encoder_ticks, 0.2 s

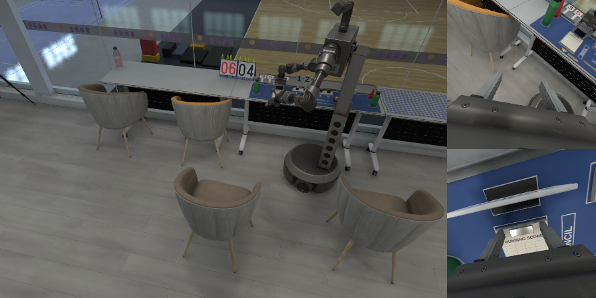R joints 22 4 -3 55 -19 -76 95, 532 -260 781, 0 0 -100, -96 -27 0, 72. L joints -2 61 -33 114 -24 -18 50, 420 312 962, 53 -47 -71, -66 -75 0, 78. Torso joints 945. Base. Camera -188 2274 2269, 35 -65 -67, -88 -47 0
2301,2092,2010,2669,1831,1187,3124,72,2027,2742,1669,3349,1774,1842,2615,78,945,0,0,2048

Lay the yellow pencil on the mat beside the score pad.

2254,2107,2005,2824,1810,1091,3127,72,2026,2743,1669,3350,1775,1842,2615,78,945,0,0,2048
